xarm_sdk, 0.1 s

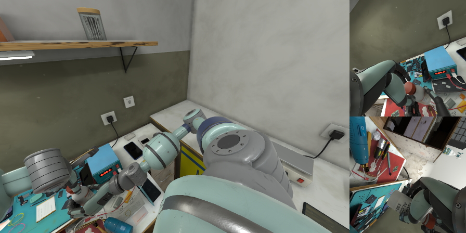R 476 -66 165, 94 22 -27, -27 95 -18, 41, tips 15 16 125, 21 73 125, 4 71 126, -12 69 122. L 481 -63 239, 0 0 -100, -99 -12 0, 41, tips 15 -19 124, 24 -74 125, 6 -75 125, -10 -40 66. Camera 95 -76 654, 42 -71 -56, -85 -52 1
right.set_servo_cartesian([475.7, -65.7, 164.7, -147.3, 71.0, -132.5])
right.set_gripper_position(359)
right.move_thumb(15.1, 16.2, 124.5)
right.move_index(21.2, 72.6, 125.5)
right.move_middle(3.9, 70.8, 125.8)
right.move_ring(-12.3, 68.8, 121.7)
left.set_servo_cartesian([481.1, -63.3, 239.5, 179.8, 0.0, -83.2])
left.set_gripper_position(360)
left.move_thumb(15.1, -18.8, 124.1)
left.move_index(23.6, -74.4, 125.0)
left.move_middle(6.4, -74.6, 125.1)
left.move_ring(-10.0, -40.4, 65.9)

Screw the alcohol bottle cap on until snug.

right.set_servo_cartesian([475.8, -65.4, 164.9, -147.3, 71.0, -132.5])
right.set_gripper_position(225)
right.move_thumb(16.8, 48.7, 116.3)
right.move_index(20.4, 53.9, 120.5)
right.move_middle(4.3, 59.4, 122.5)
right.move_ring(-12.6, 65.5, 121.0)
left.set_servo_cartesian([481.2, -64.2, 238.7, 180.2, 0.6, -57.3])
left.set_gripper_position(363)
left.move_index(23.7, -74.9, 124.9)
left.move_middle(6.4, -75.0, 125.2)
left.move_ring(-10.0, -40.4, 66.0)
